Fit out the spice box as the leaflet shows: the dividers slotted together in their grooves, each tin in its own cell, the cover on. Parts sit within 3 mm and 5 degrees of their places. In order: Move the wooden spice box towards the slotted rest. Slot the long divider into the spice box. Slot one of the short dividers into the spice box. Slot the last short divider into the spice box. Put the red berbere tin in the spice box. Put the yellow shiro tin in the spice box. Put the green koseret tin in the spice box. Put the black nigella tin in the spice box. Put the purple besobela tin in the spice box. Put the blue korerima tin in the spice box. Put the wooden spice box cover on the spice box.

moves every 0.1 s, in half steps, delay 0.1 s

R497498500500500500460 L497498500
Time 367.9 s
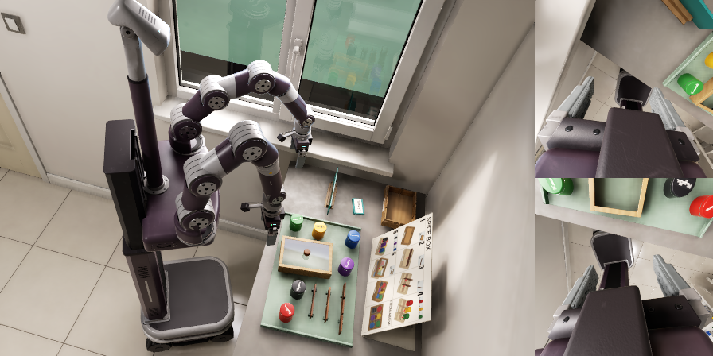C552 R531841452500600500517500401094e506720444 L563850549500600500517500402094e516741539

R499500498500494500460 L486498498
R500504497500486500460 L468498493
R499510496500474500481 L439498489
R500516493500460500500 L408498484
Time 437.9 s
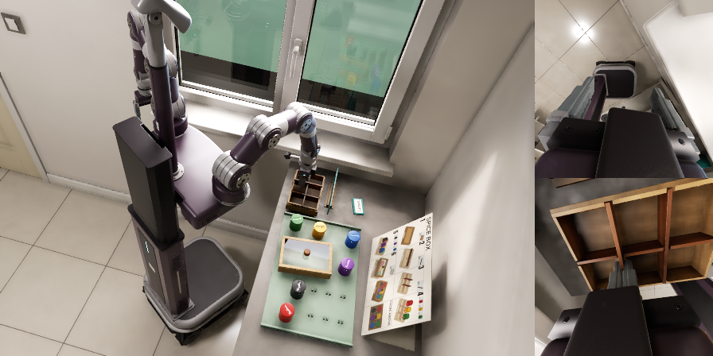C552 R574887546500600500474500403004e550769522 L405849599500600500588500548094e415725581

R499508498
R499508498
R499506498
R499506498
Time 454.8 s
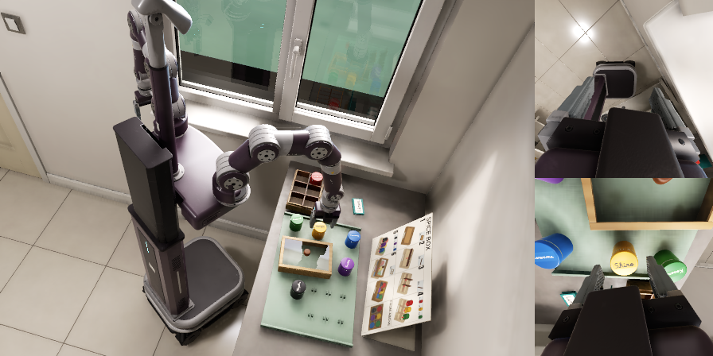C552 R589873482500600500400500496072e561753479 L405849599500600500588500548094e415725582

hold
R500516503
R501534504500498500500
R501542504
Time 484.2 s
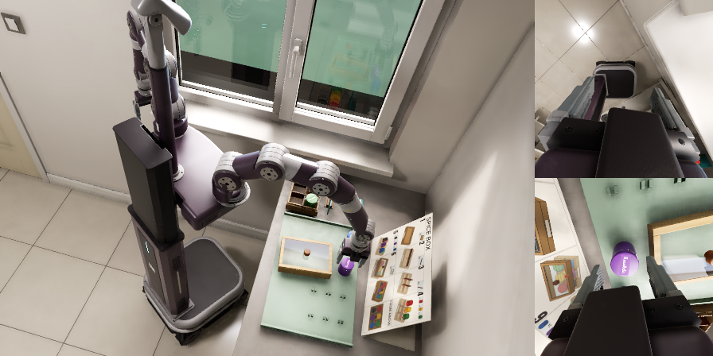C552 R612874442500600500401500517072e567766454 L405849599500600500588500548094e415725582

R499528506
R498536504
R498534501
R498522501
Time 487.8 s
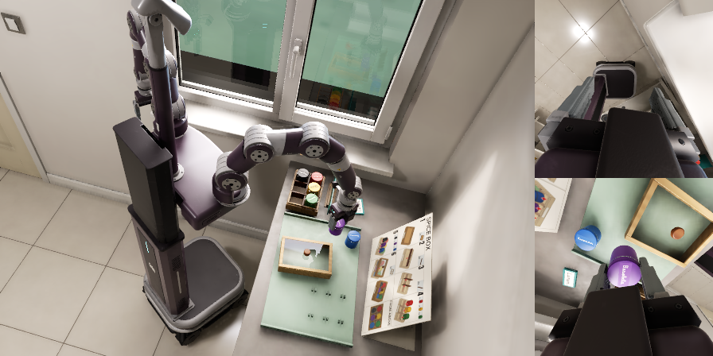C552 R599854474501600499415500447050e556743472 L405849599500600500588500548094e415725582

R454498598501432502500
R454498598501432502500
R457498599501432502500
R457500599502432503500
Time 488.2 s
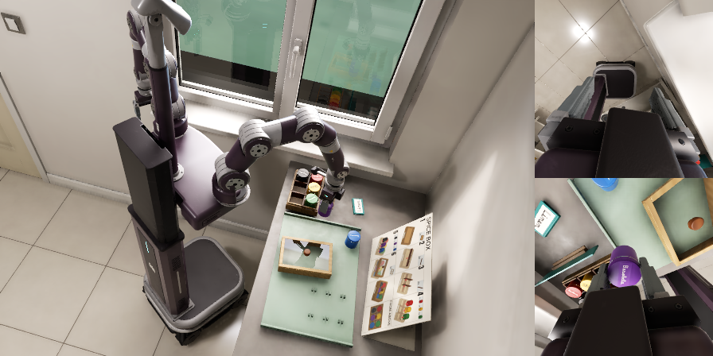C552 R590854495500600499451499413050e552740484 L405849599500600500588500548094e415725582

R457500599502432503500
R456500597503432500500
R456498597503432500500
R456498597501432502500
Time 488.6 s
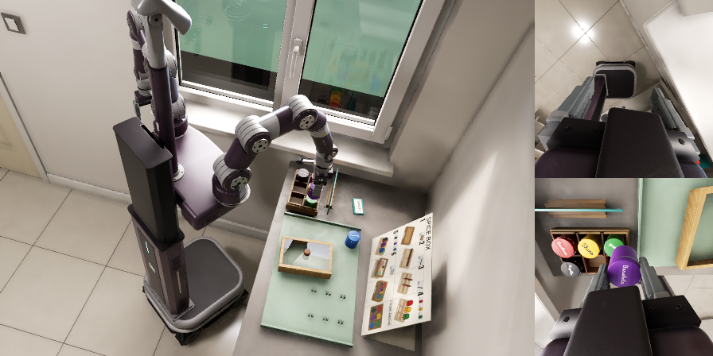C552 R581854516500600499499499400050e547740497 L405849599500600500588500548094e415725582

R457502596501434502500
R464520584503442500500
R468540566503454500500
R483546539503472500500
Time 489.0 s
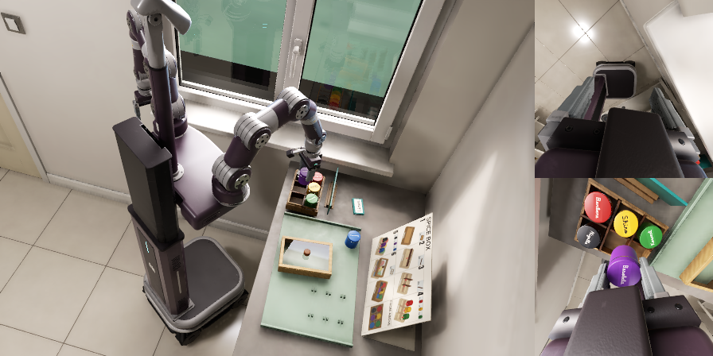C552 R572857535500600499542499409050e543742509 L405849599500600500588500548094e415725582

R493540515
R497524500
hold
hold
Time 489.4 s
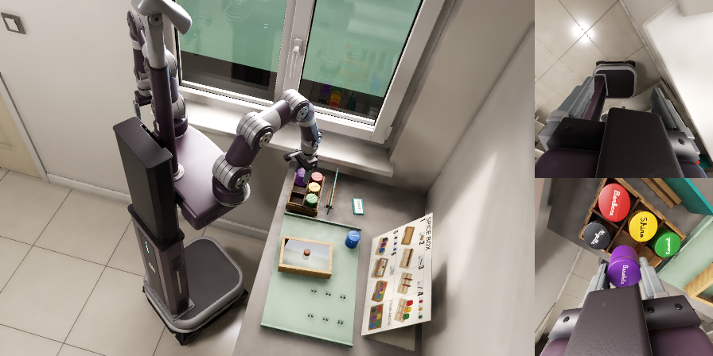C552 R571864538500600500550500413050e544749514 L405849599500600500588500548094e415725582

hold
R503512498
R505528497
R502540496
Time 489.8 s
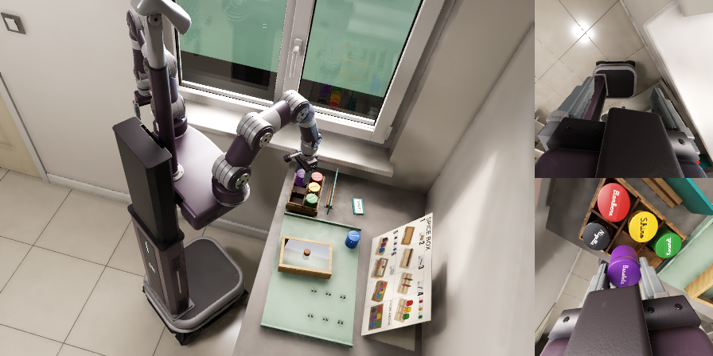C552 R571866538500600500550500413050e544750514 L405849599500600500588500548094e415725582

R500544497
R499546498
R499544498
R498534497
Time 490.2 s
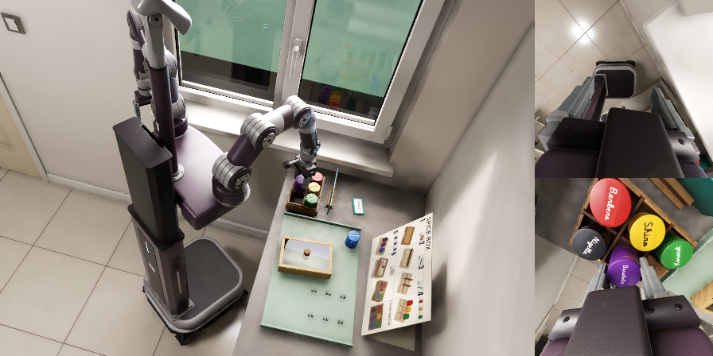C552 R571876538500600500550500413050e547757516 L405849599500600500588500548094e415725582

R500524497
R499518496
R499514498
hold
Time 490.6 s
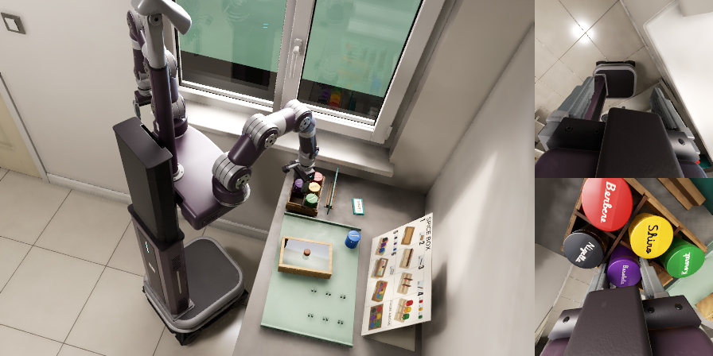C552 R571882538500600500550500413050e548763517 L405849599500600500588500548094e415725582

hold
hold
R500502497500498500510
R500502497500498500508
hold
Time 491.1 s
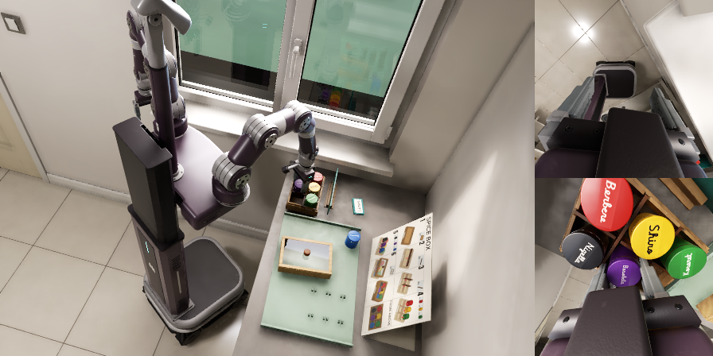C552 R571882538500600500550500413055e548763518 L405849599500600500588500548094e415725582

hold
R499498498
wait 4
R500498497
hold
hold
hold
R500482497
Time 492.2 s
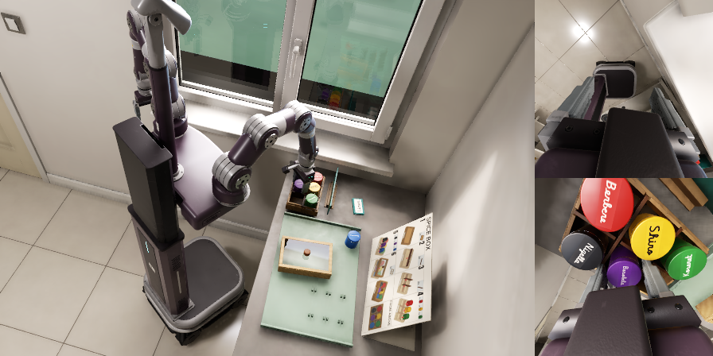C552 R571883538500600500550500414058e549764518 L405849599500600500588500548094e415725582

R502460496500502500500
R510434486500504500500
R521420471500508500513
R543434443500518500500
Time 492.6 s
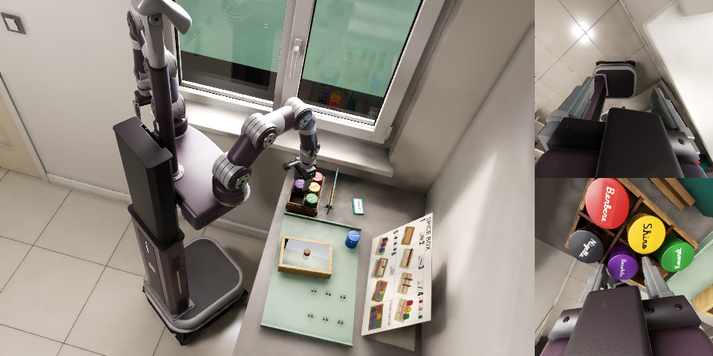C552 R572875537500600500549500413058e547757515 L405849600500600500588500548094e415725582

R565460418500526503500
R579484403500530503500
R582496398498532501500
R581500397497534500500
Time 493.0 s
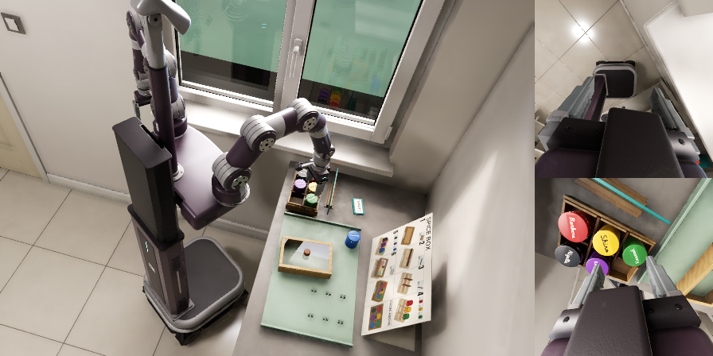C552 R584865522499600501534501406071e552750503 L405849599500600500588500548094e415725582

R581500397499534498500
R580500395499532498500
R580500395499532498500
R581500397497532500500
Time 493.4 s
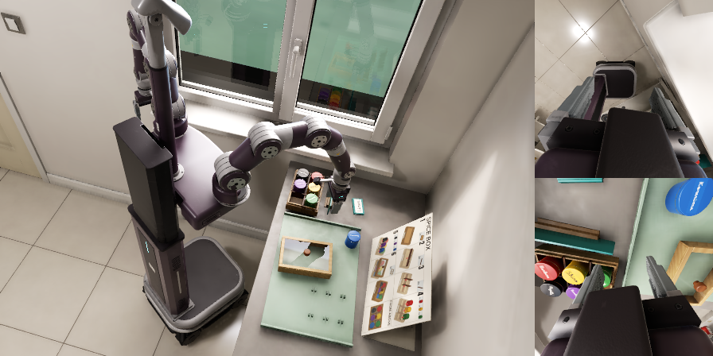C552 R602865501499600501511501401071e561754489 L405849599500600500588500548094e415725582

R581504399497532500500
R572516408499530498500
R558530423499524498500
R536538453498514497500
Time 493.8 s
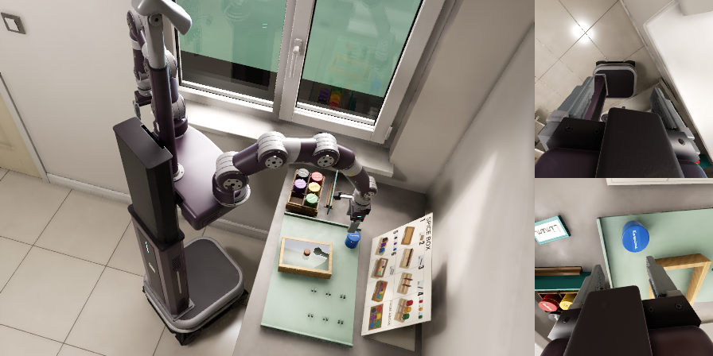C552 R618866480499600501488501401071e569762476 L405849599500600500588500548094e415725582

R513538481
R502524496
R497508500
hold
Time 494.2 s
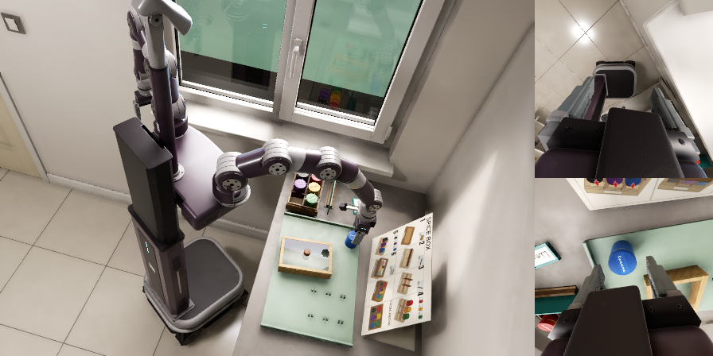C552 R623873474499600500482500402071e572771473 L405849599500600500588500548094e415725582

hold
hold
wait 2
R498498501
hold
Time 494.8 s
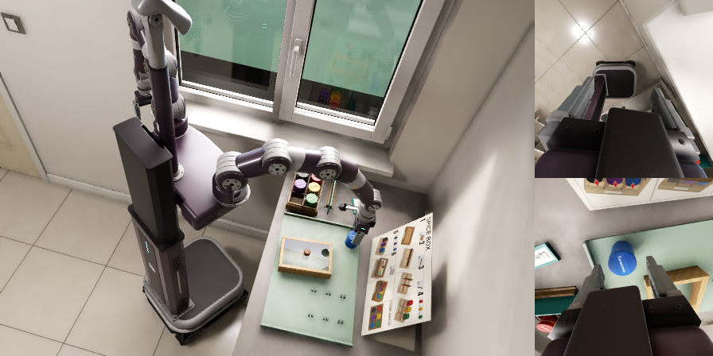C552 R623874474500600500482500402071e572771473 L405849599500600500588500548094e415725582

hold
hold
R498514501
R498530504
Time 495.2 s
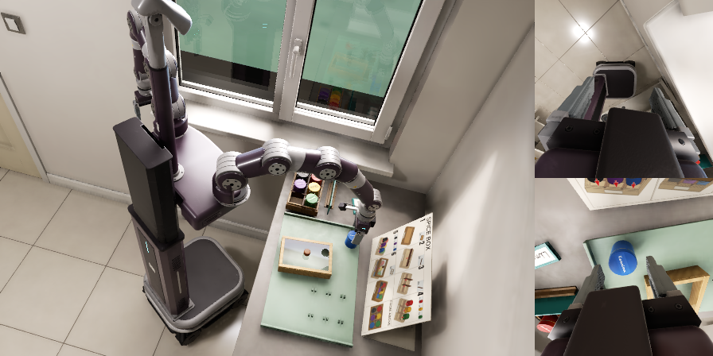C552 R623874474500600500482500402071e572771473 L405849599500600500588500548094e415725582

R498538504
R498534501
R497522500
hold
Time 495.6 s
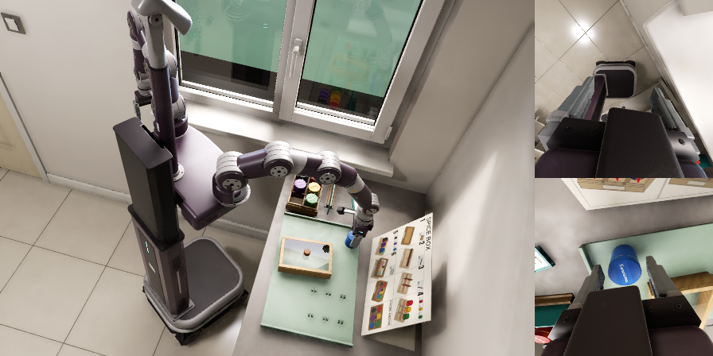C552 R623882475500600500482500402071e573777474 L405849599500600500588500548094e415725582

hold
R497496500500500500460
R500498500500500500460
R500498500500500500460
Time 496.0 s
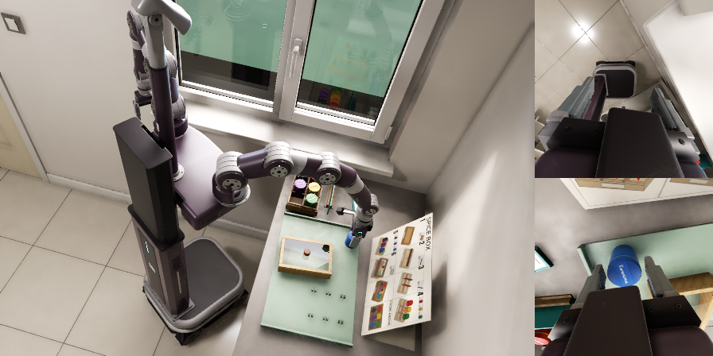C552 R623882475500600500482500402052e573777474 L405849599500600500588500548094e415725582

R499498498500500500490
R497498500500500500490
R497498500500500500490
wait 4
R499480498
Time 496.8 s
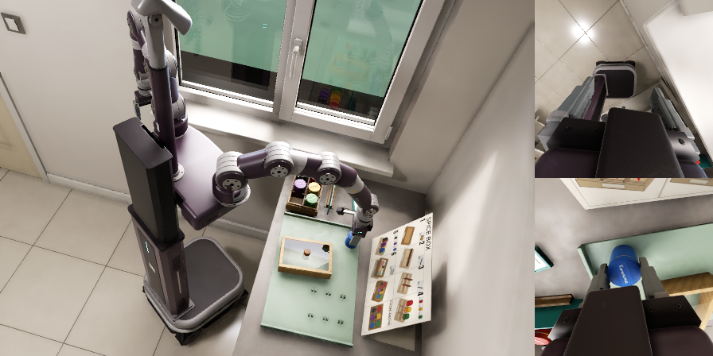C552 R623882475500600500482500402050e573777474 L405849599500600500588500548094e415725582

R500458500
R500426500
R495404503500498500500
R480396517500492500500
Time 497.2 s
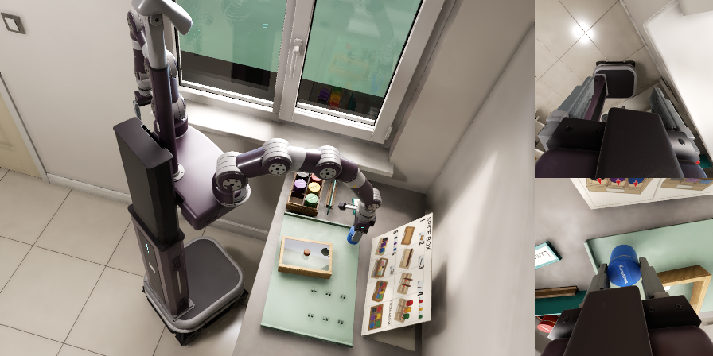C552 R623871475500600500482500402050e571770474 L405849599500600500588500548094e415725582

R458406534501484502500
R431436558501476502500
R410468578500468503500
R399488586500464503500
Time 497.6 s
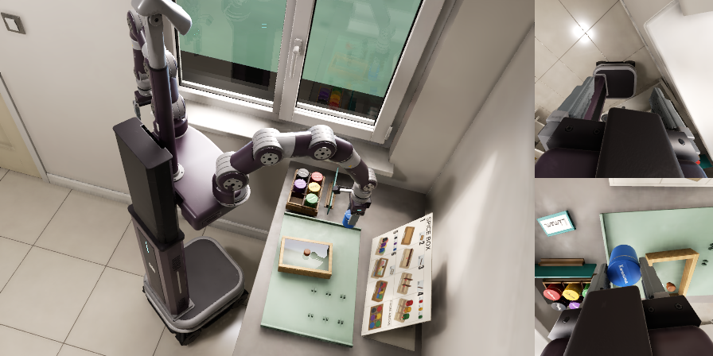C552 R612855484501600500495500400050e564752478 L405849599500600500588500548094e415725582

R397494587501462502500
R397496587501462502500
R396498585501462502500
R396498585502464503500
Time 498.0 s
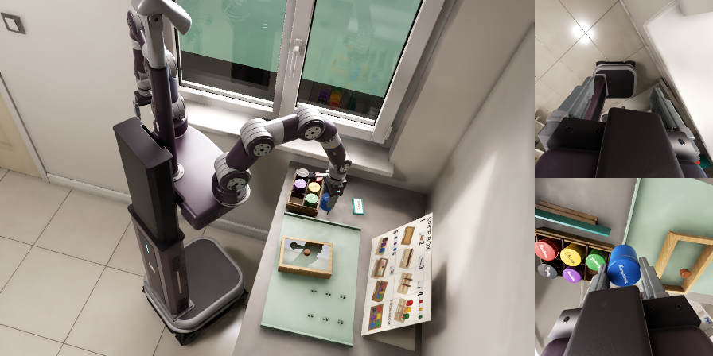C552 R591854503501600499523499403050e553742489 L405849599500600500588500548094e415725582

R399502586502464503500
R409518576501468502500
R425534560501472502500
R456542535501484502500
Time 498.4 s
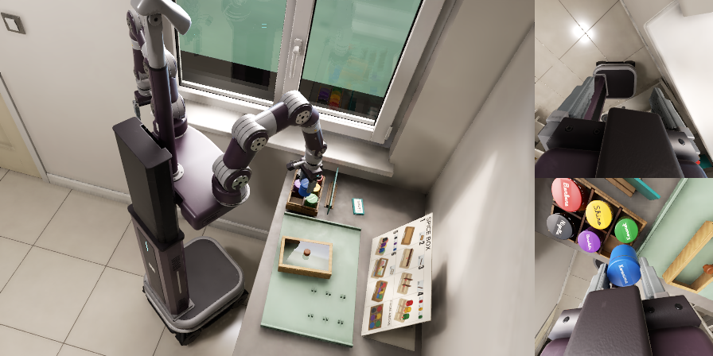C552 R571857520501600499546499411050e543739501 L405849599500600500588500548094e415725582

R482542513501494502500
R497526502
hold
hold
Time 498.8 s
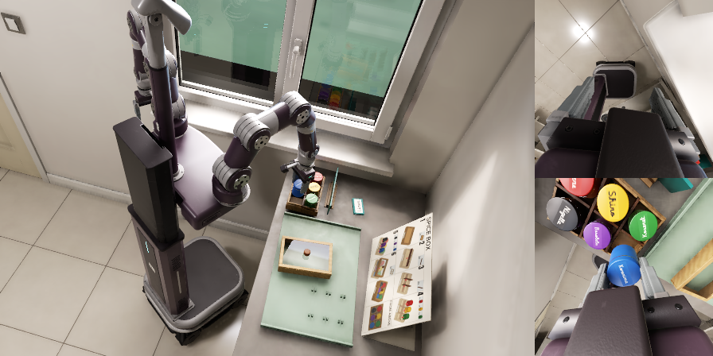C552 R567864523500600499550500413050e544744506 L405849599500600500588500548094e415725582

R498498497
hold
hold
hold
R502500496
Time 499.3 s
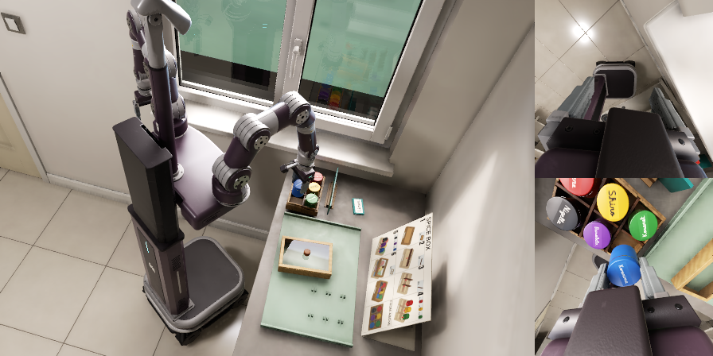C552 R567864523500600499550500413050e544744506 L405849599500600500588500548094e415725582

hold
hold
hold
R499512498
R499526498
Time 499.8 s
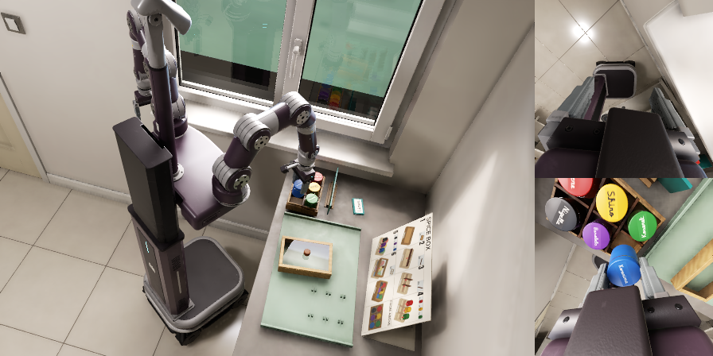C552 R567864523500600499550500413050e544745506 L405849599500600500588500548094e415725582

R499538498
R500544497
R500546497
R499544498502500499500
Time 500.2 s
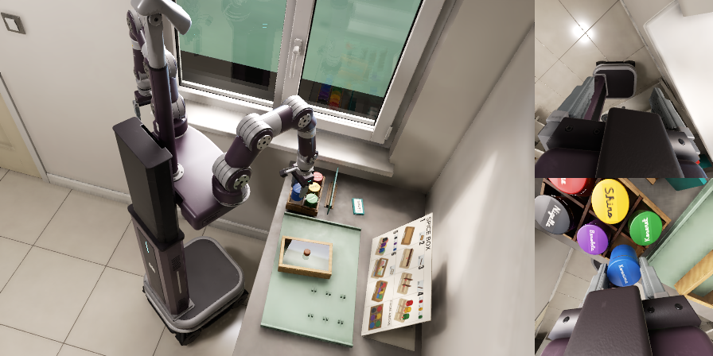C552 R567872523500600499550499413050e547751508 L405849599500600500588500548094e415725582

R499534498
R499524498
R499516498
R499514498
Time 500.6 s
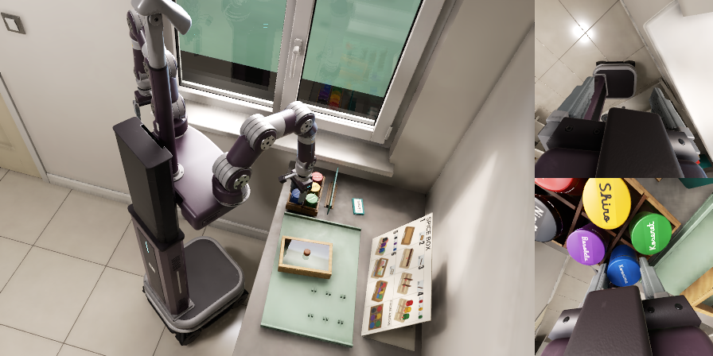C552 R567880523500600499550500413050e549758510 L405849599500600500588500548094e415725582

hold
hold
hold
hold
R500500497500500500510
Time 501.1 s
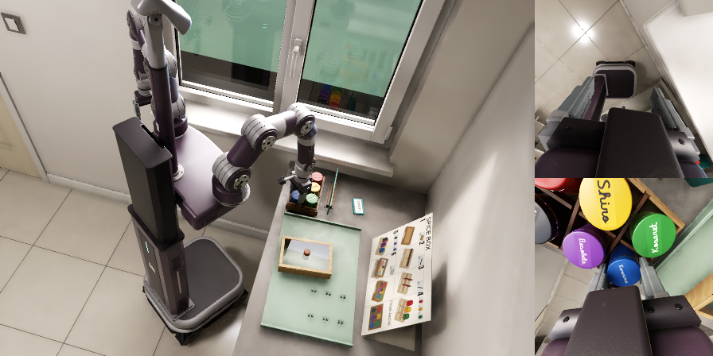C552 R567882523500600500550500413050e550759510 L405849599500600500588500548094e415725582

R500500497500500500508
hold
hold
R499498498
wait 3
R502480499
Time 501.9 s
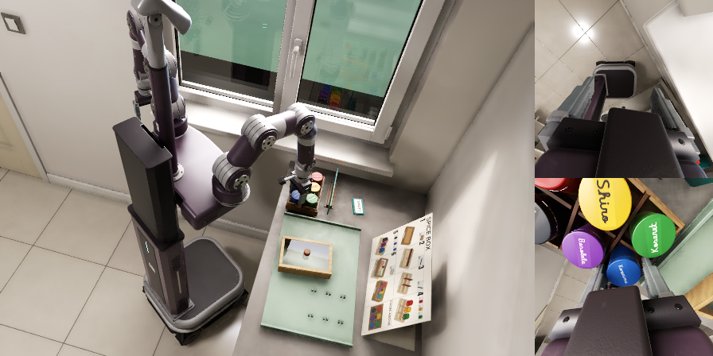C552 R567882523500600500550500413058e550760510 L405849599500600500588500548094e415725582

R500458497500502500500
R502438482500516500500
R502430464500532500494
R504452446500548500500
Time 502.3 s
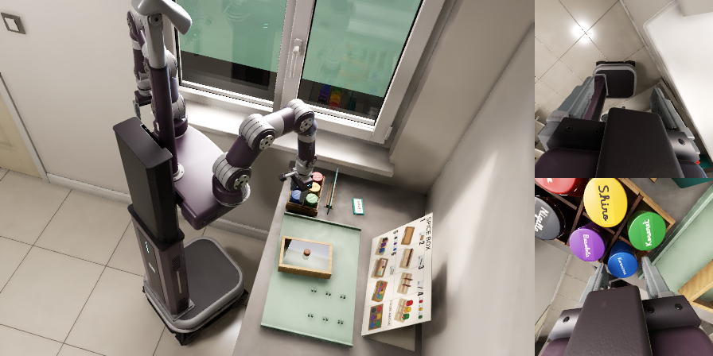C552 R568874521500600500546500411058e548753508 L405849600500600500588500548094e415725582

R506482432500562500500
R506500425500568503500
R506504425500570503500
R506504425500570500500
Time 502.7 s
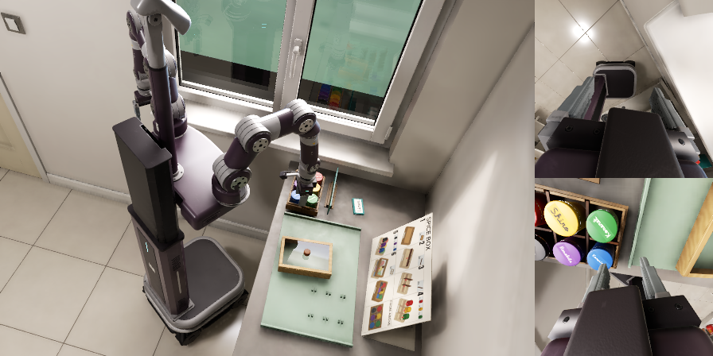C552 R569868509500600500506500400052e548746498 L405849599500600500588500548094e415725582

R506504425499570498500
R505504423497570500500
R506504425498570501500
R506504425498570501500
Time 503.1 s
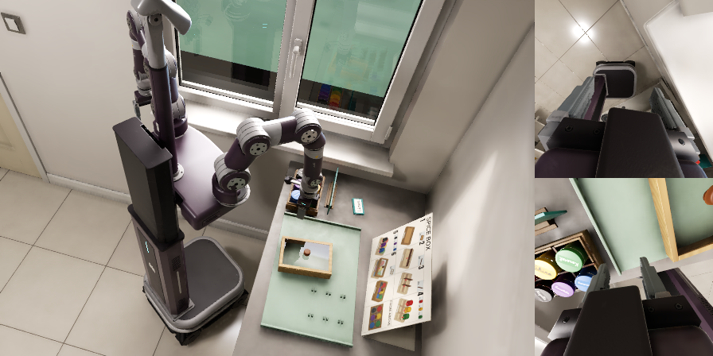C552 R570869493500600501457500410052e551746487 L405849599500600500588500548094e415725582

R506504425497568500500
R506504425499568498500
R506504425500570500500
R506504425498570501500
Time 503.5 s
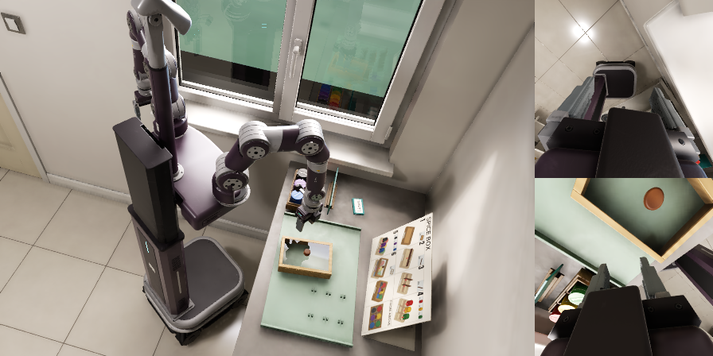C552 R572870477500600501418500442052e553746475 L405849599500600500588500548094e415725582

R506504425498570501500
R505504431497566500500
R507502437497560500500
R504502451499544498500
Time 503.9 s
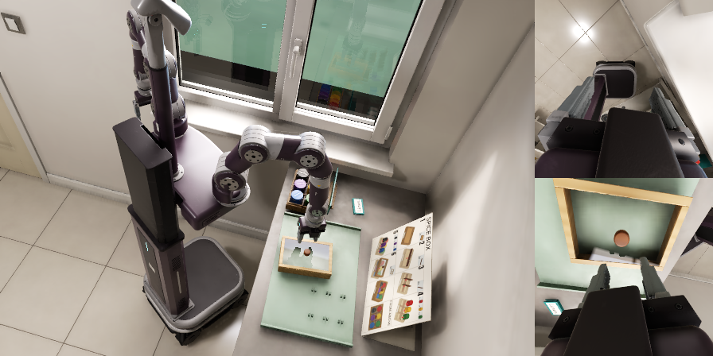C552 R573871462500600501401500489052e554748464 L405849599500600500588500548094e415725582

R501502467500530500500
R501500484498516501500
hold
R500500500
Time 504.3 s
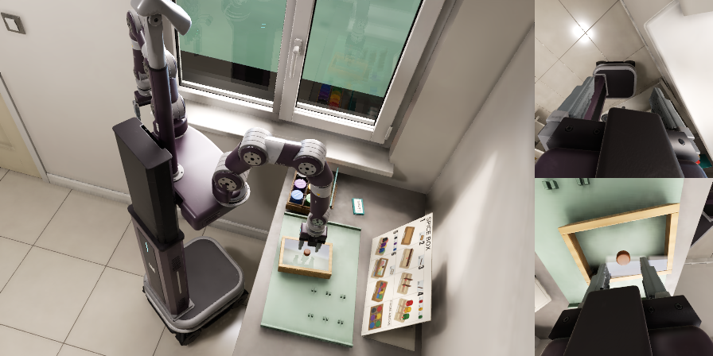C552 R574871454500600501401500513052e554748458 L405849599500600500588500548094e415725582

hold
hold
hold
hold
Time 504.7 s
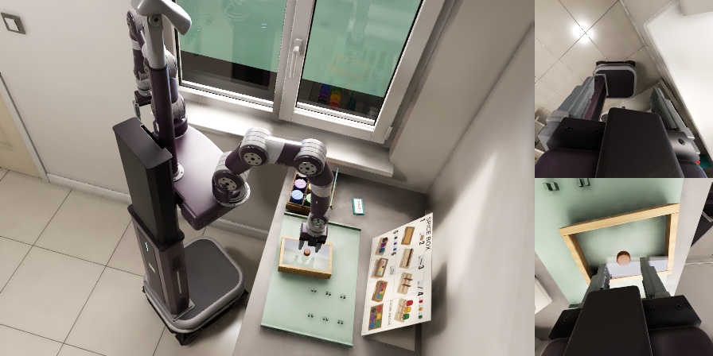C552 R574871454500600500401500513052e554748459 L405849599500600500588500548094e415725582

R498498501
hold
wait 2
R500510497
R501522494
